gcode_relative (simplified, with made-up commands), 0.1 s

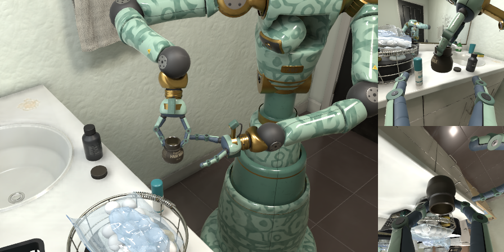R 364 -317 134, 43 -3 -90, 6 100 0, 27, tips 0 -18 95, 0 20 96. L 354 -260 104, 24 -97 -3, -97 -24 2, 83, tips 0 50 96, 0 -49 97. Camera 1020 -276 644, -82 -1 -58, 0 100 0

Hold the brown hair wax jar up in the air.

T1 G91 G1 X0.0 Y0.0 Z0.0 A0.0 B0.0 C0.0 S11.2
T2 G91 G1 X-0.8 Y-0.6 Z0.0 A-0.4 B-0.5 C-0.3 S83.2
